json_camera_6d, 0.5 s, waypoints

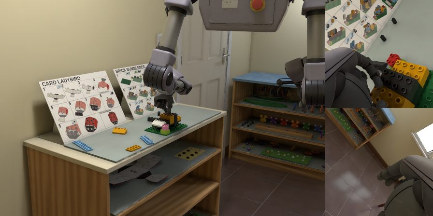R 649 -7 1603, 29 94 16, 56 -30 77, 96, tips 15 -12 123, 26 105 124, 5 106 125, -16 106 122, -40 102 103. L 18 28 1771, -1 97 25, 38 24 -89, 9, tips 16 -30 112, 22 -65 113, 5 -43 74, -11 -40 66, -27 -38 59. Base. Camera 1361, 1 -97 -25
{"right": {"position": [0.649, -0.007, 1.603], "rotation": [-0.777, 0.136, 0.615, 0.558, -0.304, 0.772], "gripper": 0.096, "thumb": [0.015, -0.012, 0.123], "index": [0.026, 0.105, 0.124], "middle": [0.005, 0.106, 0.125], "ring": [-0.016, 0.106, 0.122], "little": [-0.040, 0.102, 0.103]}, "left": {"position": [0.018, 0.028, 1.771], "rotation": [0.924, -0.085, 0.374, 0.383, 0.238, -0.892], "gripper": 0.009, "thumb": [0.016, -0.030, 0.112], "index": [0.022, -0.065, 0.113], "middle": [0.005, -0.043, 0.074], "ring": [-0.011, -0.040, 0.066], "little": [-0.027, -0.038, 0.059]}, "base": [0.000, 0.000, 0.000]}

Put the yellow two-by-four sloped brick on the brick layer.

{"right": {"position": [0.649, -0.007, 1.603], "rotation": [-0.777, 0.136, 0.615, 0.558, -0.304, 0.772], "gripper": 0.096, "thumb": [0.015, -0.012, 0.123], "index": [0.026, 0.105, 0.124], "middle": [0.005, 0.106, 0.125], "ring": [-0.016, 0.106, 0.122], "little": [-0.040, 0.102, 0.103]}, "left": {"position": [0.017, 0.018, 1.768], "rotation": [0.924, -0.084, 0.374, 0.383, 0.238, -0.892], "gripper": 0.008, "thumb": [0.016, -0.029, 0.109], "index": [0.022, -0.064, 0.110], "middle": [0.005, -0.043, 0.074], "ring": [-0.011, -0.040, 0.066], "little": [-0.027, -0.038, 0.059]}, "base": [0.000, 0.000, 0.000]}
